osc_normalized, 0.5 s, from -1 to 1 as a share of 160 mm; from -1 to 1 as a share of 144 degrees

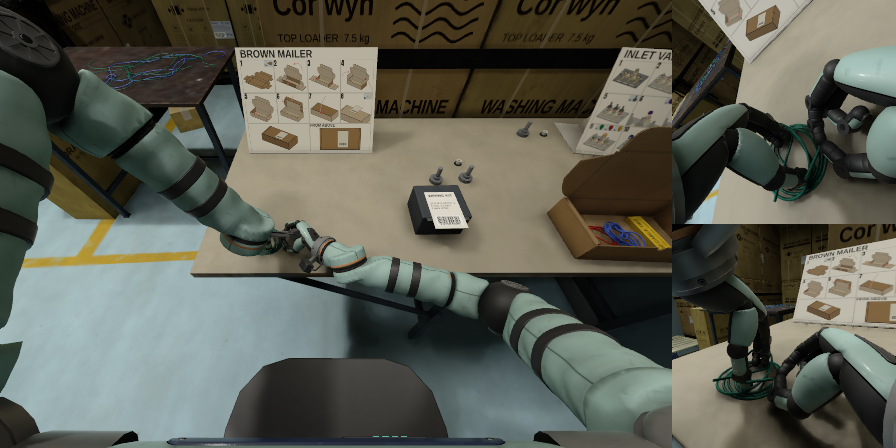R 444 135 894, 6 82 -58, 95 13 28, 0, tips 15 32 91, 16 42 92, 6 38 53. L 448 173 893, 0 0 -100, -94 -35 0, 39, tips 14 -15 105, 17 -67 106, 3 -67 105. Base. Head 0 49. Camera 110 -1 1411, 60 0 -80, 0 -100 0

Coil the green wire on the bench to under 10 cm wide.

[0.065, 0.129, -0.004, -0.015, -0.018, -0.025, 1.00, 0.000, 0.000, 0.000, 0.000, 0.000, 0.000, 0.000, 0.000, 0.000, -0.001, 0.002, 0.000, 0.000, 0.000, 0.000, -0.20, -0.005, 0.006, -0.001, 0.002, 0.006, -0.001, 0.002, 0.008, 0.006, 0.000, 0.000, 0.000, 0.000, 0.000]
